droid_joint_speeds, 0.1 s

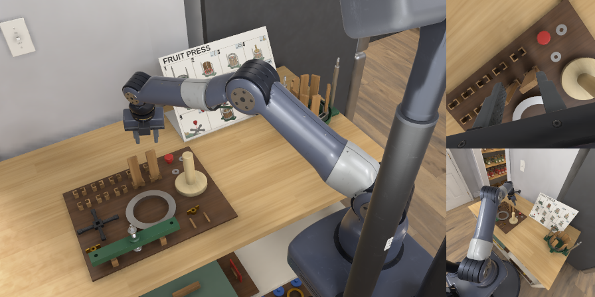R joints -33 63 39 -9 66 -122, 648 343 172, 25 -2 -97, -36 -93 -7, 43. Torso joints 547. Base. Camera -342 578 1041, 66 -32 -68, -48 -88 -4

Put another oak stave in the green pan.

[-0.21, 0.24, -0.46, -0.03, 0.14, -0.80, 0.61, 0.000, 0.000, 0.000, 0.00]
